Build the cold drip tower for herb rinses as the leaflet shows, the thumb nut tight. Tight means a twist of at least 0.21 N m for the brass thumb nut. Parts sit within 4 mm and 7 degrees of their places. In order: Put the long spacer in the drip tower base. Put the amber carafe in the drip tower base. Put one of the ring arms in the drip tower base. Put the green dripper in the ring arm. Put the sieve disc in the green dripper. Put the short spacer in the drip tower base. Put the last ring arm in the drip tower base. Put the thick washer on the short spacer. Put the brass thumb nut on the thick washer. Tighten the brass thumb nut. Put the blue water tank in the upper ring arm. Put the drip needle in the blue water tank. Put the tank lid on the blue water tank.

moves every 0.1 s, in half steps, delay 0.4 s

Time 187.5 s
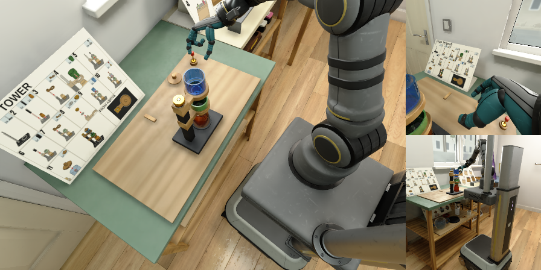C564 R487627385473583450412500547026t513513605i513566605m505537563e549554333

R467578608541520473500t500506499i500494499m500500499
R469576600539520472500t500500501i500502500m500500501
R474568580534518478500t500499500
R481558553525512485500i500503501
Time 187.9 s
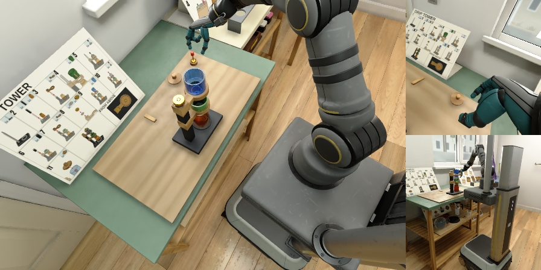C564 R483641405482594470416501554021t513516604i513561605m505536562e542564342

R487540530515508490500
R493522512
hold
hold
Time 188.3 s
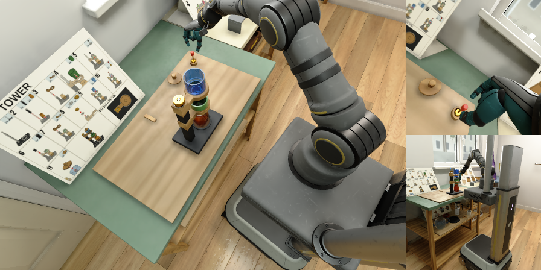C564 R479654420493599490422501563021t513516604i513563605m505536563e534575346

hold
R500508500
R499518497
R499526497
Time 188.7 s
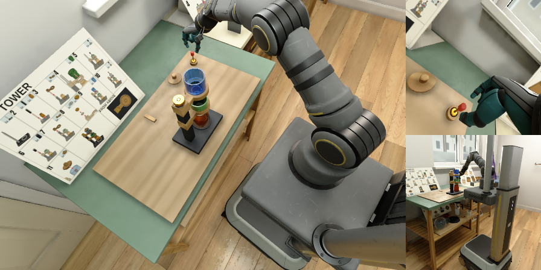C564 R478657422495600493423501564022t513515604i513563606m505536563e532577346

R499526497
R499518497
R500508500502500501500
hold
hold
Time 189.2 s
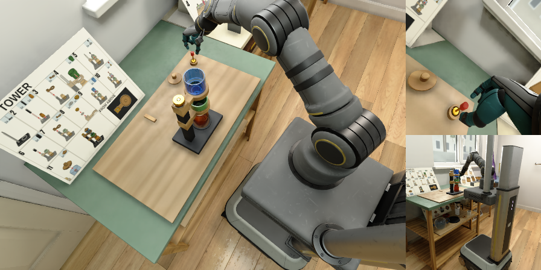C564 R478660421495600493423501564022t513515604i513563606m505536563e532578347

hold
Rt500503500i500496500
Rt500505500i500494500
Rt500505500
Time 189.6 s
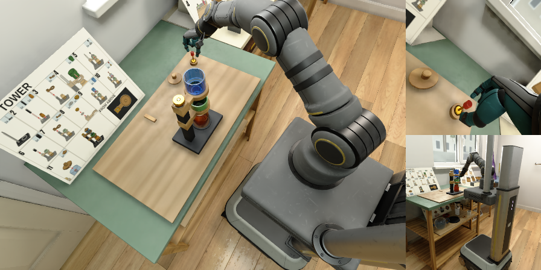C564 R478661421495600494423500564022t513515604i513563606m505536563e532578347

Rt500504500i500494500
Rt500504500i500494500
Ri500494500
Rt500504500i500494500
Rt500504500i501494500
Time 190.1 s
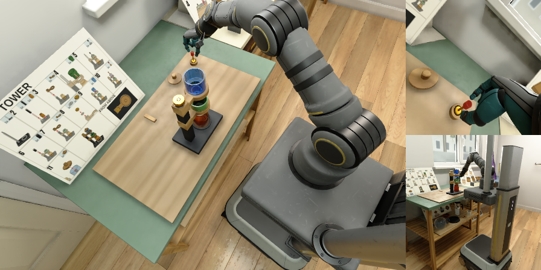C564 R478661421495600494423500564015t513520604i513558606m505536563e532578347

Rt500504500i501493500
Rt500504500i501493500
Rt500501500i500497499
Rt500506498i501493497m500500499
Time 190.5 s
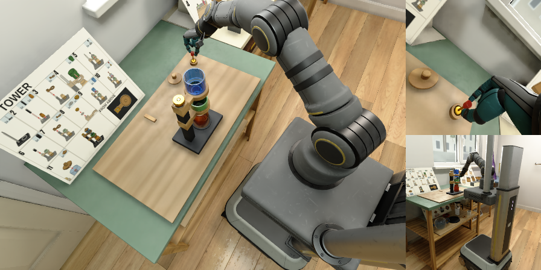C564 R478661421495600494423500564008t513523604i513551606m505536563e532578347

Rt501511496i502488494m500500497
Rt501516495i502488494
R501496498m500500497
R501474498t502517495i503485494m500500497
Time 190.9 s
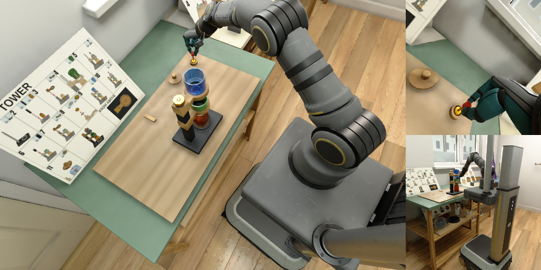C564 R478661421495600494423500564005t513524605i513547607m505536563e532578347

R500446493
R500416472
R499394446500498500500i499483494m500500497
R497382417
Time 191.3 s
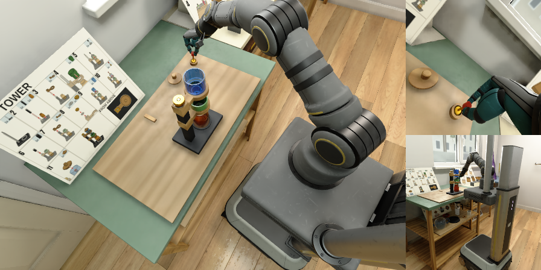C564 R478661421495600494423500564003t512526604i513547605m505537560e532578347

R497378401498496499500t505514496i498483493
R498378392498496499500t506514496m500500498
R500380389498494499500
R502382385497490501500
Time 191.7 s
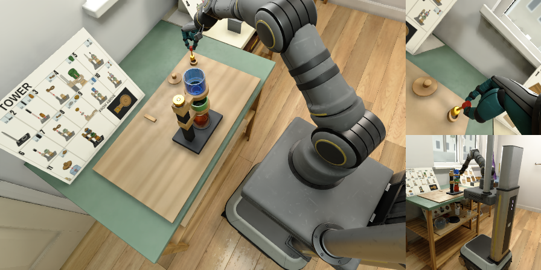C564 R478647416494600494423499564002t511527604i517547607m505537557e534566338

R503384384498486499500t506515495m500501498
R505390380498482499500
R507394377498478499500
R513400374498474499500
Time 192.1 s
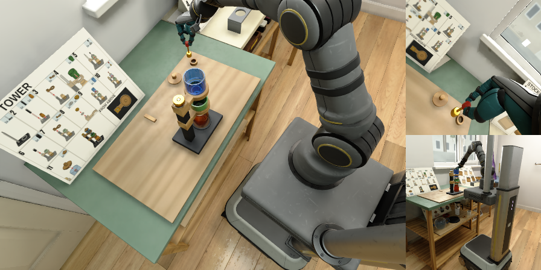C564 R477626397494600494421499562003t512526604i518546606m505537554e542552322

R522406371498474499500
R533420371498480499500
R541436378498486499500
R539464405t505516495
